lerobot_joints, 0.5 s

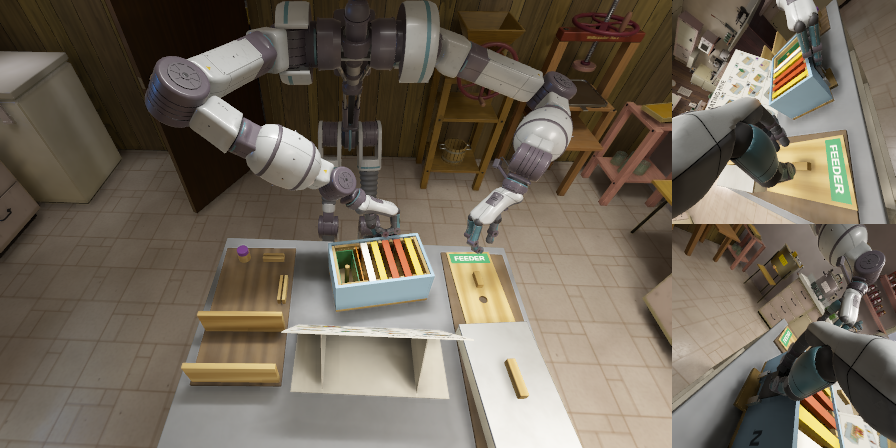R joints 121 29 -132 123 15 -14 46, 514 89 106, 31 18 -93, -17 98 14, 0, tips 31 43 155, 30 77 157, 8 42 102. L joints 25 72 -13 122 77 -55 -34, 567 364 151, 22 14 -97, -47 88 2, 31, tips 21 -32 153, 30 -84 155, 6 -84 154. Torso joints 502. Base. Camera 1238 -70 954, -68 0 -73, 1 100 0
{"right_j1.pos": 121.1, "right_j2.pos": 28.5, "right_j3.pos": -132.1, "right_j4.pos": 123.0, "right_j5.pos": 15.2, "right_j6.pos": -13.9, "right_j7.pos": 45.8, "right_grip.pos": 0, "right_thumb_x.pos": 30.8, "right_thumb_y.pos": 43.2, "right_thumb_z.pos": 154.7, "right_index_x.pos": 29.7, "right_index_y.pos": 77.0, "right_index_z.pos": 156.7, "right_middle_x.pos": 8.0, "right_middle_y.pos": 41.7, "right_middle_z.pos": 102.4, "left_j1.pos": 24.7, "left_j2.pos": 72.4, "left_j3.pos": -12.6, "left_j4.pos": 122.1, "left_j5.pos": 77.2, "left_j6.pos": -54.8, "left_j7.pos": -34.3, "left_grip.pos": 26, "left_thumb_x.pos": 21.4, "left_thumb_y.pos": -31.9, "left_thumb_z.pos": 153.2, "left_index_x.pos": 29.7, "left_index_y.pos": -83.6, "left_index_z.pos": 154.7, "left_middle_x.pos": 6.0, "left_middle_y.pos": -83.8, "left_middle_z.pos": 154.2, "t1.pos": 502.0, "forward.pos": 0.0, "left.pos": 0.0, "turn_left.pos": 0.0}

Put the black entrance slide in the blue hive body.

{"right_j1.pos": 120.8, "right_j2.pos": 25.4, "right_j3.pos": -133.9, "right_j4.pos": 121.5, "right_j5.pos": 13.3, "right_j6.pos": -15.3, "right_j7.pos": 48.7, "right_grip.pos": 0, "right_thumb_x.pos": 28.9, "right_thumb_y.pos": 41.5, "right_thumb_z.pos": 153.2, "right_index_x.pos": 29.8, "right_index_y.pos": 71.9, "right_index_z.pos": 155.3, "right_middle_x.pos": 7.6, "right_middle_y.pos": 44.0, "right_middle_z.pos": 105.3, "left_j1.pos": 25.1, "left_j2.pos": 72.1, "left_j3.pos": -13.0, "left_j4.pos": 121.9, "left_j5.pos": 77.0, "left_j6.pos": -55.2, "left_j7.pos": -34.4, "left_grip.pos": 26, "left_thumb_x.pos": 21.8, "left_thumb_y.pos": -32.4, "left_thumb_z.pos": 152.8, "left_index_x.pos": 29.6, "left_index_y.pos": -83.4, "left_index_z.pos": 154.8, "left_middle_x.pos": 6.0, "left_middle_y.pos": -84.0, "left_middle_z.pos": 154.3, "t1.pos": 502.4, "forward.pos": 0.0, "left.pos": 0.0, "turn_left.pos": 0.0}
